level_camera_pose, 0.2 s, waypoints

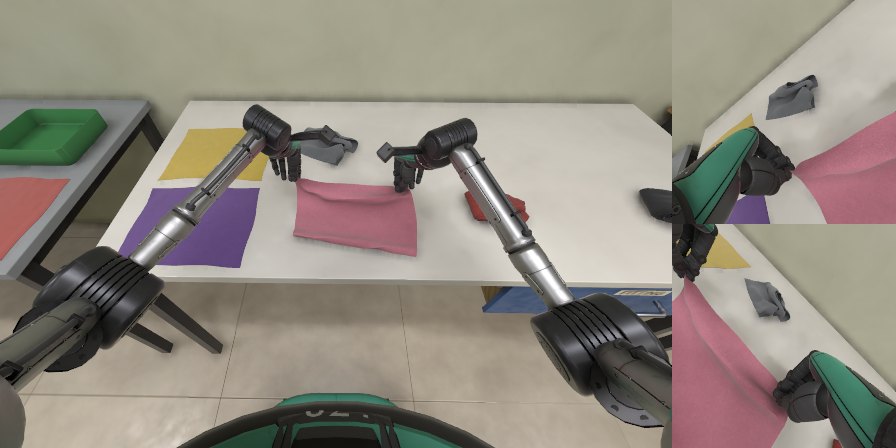R 156 476 481, 1 100 -5, -17 5 98, 0, tips 15 46 122, 22 49 125, 3 51 126, -13 47 121, -27 49 110. L -102 475 516, 0 100 -5, 0 -5 -100, 0, tips 14 -47 123, 22 -51 126, 5 -46 124, -12 -47 122, -27 -49 109. Base. Head 0 49. Camera 1359, 0 79 61, 100 0 0
R539619370501600495483505598000t500500500i500500500m500500500r500500500l500500500 L475619379500600495500495400000t500500500i500500500m500500500r500500500l500500500 B500500500 E500500

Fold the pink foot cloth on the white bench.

R539615366500600500483500598000t506532481i497479489m502488493 L474615375500600500500500400000t506466480i497524488m500508495
